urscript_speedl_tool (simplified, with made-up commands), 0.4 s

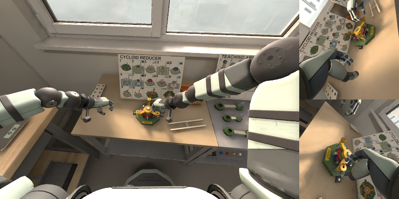R 50 550 340, -1 100 0, -79 -1 61, 29, tips 12 19 105, 20 61 105, 5 60 105, -8 34 55. L -232 524 331, 0 100 0, -71 0 -71, 29, tips 13 -19 104, 20 -60 105, 5 -60 106, -8 -34 55. Base. Head 0 52. Camera 645, 0 79 62, 100 0 0

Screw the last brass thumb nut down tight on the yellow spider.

right: speedl(in_tool([-0.098, -0.145, -0.055, 0.00, -0.01, 0.14]), a=5)
right: rq_move(162)
right: set_thumb([0.000, 0.000, 0.000])
right: set_index([0.000, 0.000, 0.000])
right: set_middle([0.000, 0.000, 0.000])
right: set_ring([0.000, 0.000, 0.000])
left: speedl(in_tool([0.000, 0.000, 0.000, 0.00, 0.00, 0.00]), a=5)
left: rq_move(164)
left: set_thumb([0.000, 0.000, 0.000])
left: set_index([0.000, 0.000, 0.000])
left: set_middle([0.000, 0.000, 0.000])
left: set_ring([0.000, 0.000, 0.000])
set_base([0.000, 0.000, 0.000])
set_head([0.00, 0.00])
